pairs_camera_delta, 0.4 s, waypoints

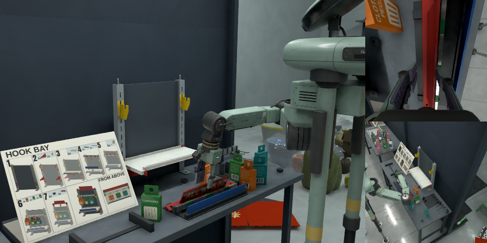R 86 233 1422, -12 94 32, 68 32 -67, 42. Base. Camera 575, 0 -98 -19

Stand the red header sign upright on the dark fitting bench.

position x=+0 y=+0 z=+0 grip=-41 | base forward=+0 left=+0 turn_left=+0.0
